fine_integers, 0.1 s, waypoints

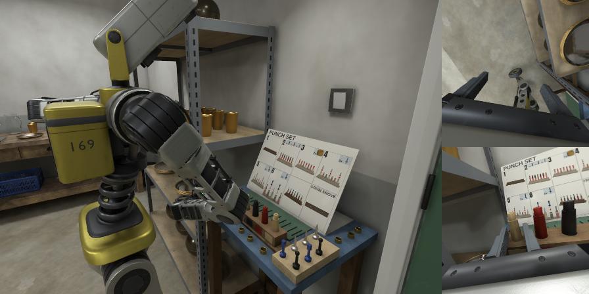R 399 56 59, 100 6 7, 6 -100 0, 31. L 120 471 144, 0 0 -100, 78 -63 0, 110. Base. Camera -79 -628 482, 54 80 -28, 83 -56 -2
39851,5582,5859,-21069,-667,-22643,3092,11959,47064,14381,-28285,-13585,43,11000,0,0,0

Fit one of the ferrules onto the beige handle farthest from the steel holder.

39908,5566,8765,-21134,-693,-22549,2792,12013,47061,14380,-28324,-13413,-20,11000,-43,4,-2
